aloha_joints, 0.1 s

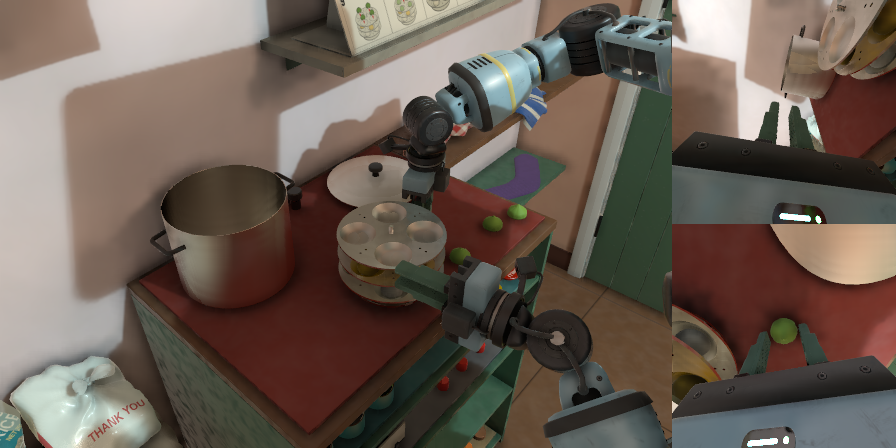R joints 91 64 -95 98 79 -70 44, 452 -391 36, 0 0 -100, -13 -99 0, 41. L joints 16 2 -54 119 -59 -44 -41, 413 -59 181, 95 -31 -1, -1 1 -100, 16. Torso joints 468. Base. Camera 304 495 699, 28 -75 -60, -95 -32 -4
[0.284, 0.032, -0.946, 2.079, -1.024, -0.767, -0.713, 0.14, 1.583, 1.121, -1.660, 1.719, 1.376, -1.228, 0.772, 0.38, 0.468, 0.000, 0.000, 0.000]

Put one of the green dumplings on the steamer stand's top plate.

[0.284, 0.032, -0.946, 2.080, -1.025, -0.766, -0.713, 0.14, 1.584, 1.106, -1.698, 1.693, 1.379, -1.190, 0.768, 0.36, 0.468, 0.000, 0.000, 0.000]
